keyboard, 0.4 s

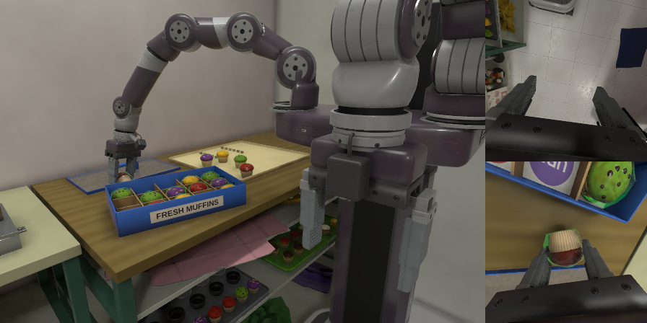R -384 306 871, -18 98 -6, -48 -14 -87, 51. L 118 185 277, 0 100 0, 72 0 -70, 94. Base. Camera 358, 0 28 96, 100 2 0

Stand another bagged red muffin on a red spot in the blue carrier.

R> d9 r1 w8 i5 q20 j11 x3
